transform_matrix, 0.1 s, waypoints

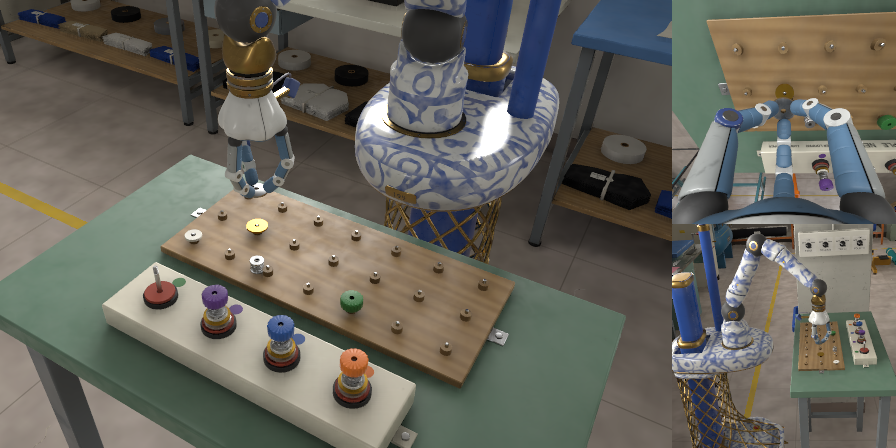R 463 -94 983, 0 -1 -100, 53 85 -1, 17, tips 0 -16 147, 15 9 147, -14 8 148. Base. Camera 1065 374 1498, -69 -38 -62, -50 87 2
matrix: -0.845 0.534 -0.004 0.463 0.534 0.845 -0.011 -0.094 -0.002 -0.011 -1.000 0.983; gripper: 0.017; thumb: 0.000 -0.016 0.147; index: 0.015 0.009 0.147; middle: -0.014 0.008 0.148
base: 0.000 0.000 0.000

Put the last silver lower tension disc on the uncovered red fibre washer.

matrix: -0.840 0.543 -0.001 0.533 0.543 0.840 -0.010 -0.097 -0.005 -0.009 -1.000 0.997; gripper: 0.003; thumb: 0.000 0.000 0.139; index: -0.006 -0.003 0.134; middle: 0.007 -0.004 0.135
